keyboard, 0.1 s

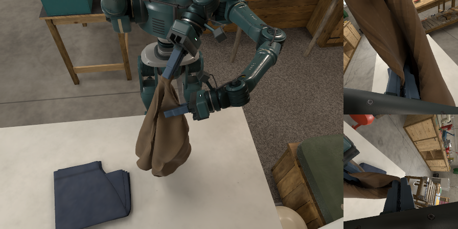R -8 470 458, -44 58 -68, -32 -81 -49, 3. L -8 627 451, -94 34 -8, 11 51 85, 5. Base. Camera 1086, 0 82 58, 100 0 0

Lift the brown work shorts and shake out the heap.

R> x1
